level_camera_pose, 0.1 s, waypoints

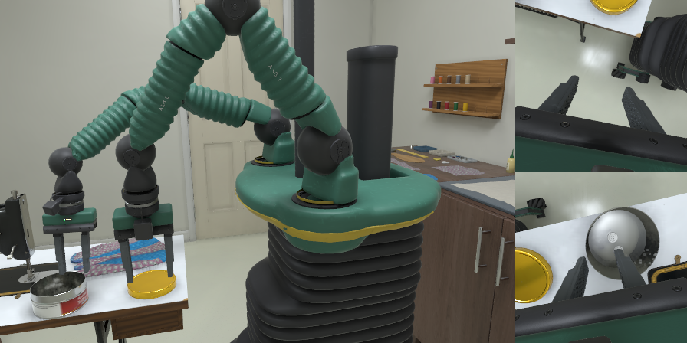R -464 430 868, -3 100 -7, -97 -4 -22, 43. L -235 379 733, -2 99 12, 97 0 23, 70. Base. Camera 520, -1 23 97, 100 3 0
R384608467497600493403496478043 L441595433498599512597500523070 B500500500

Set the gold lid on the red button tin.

R398608480501599484402497478053 L437601445495597522597500523069
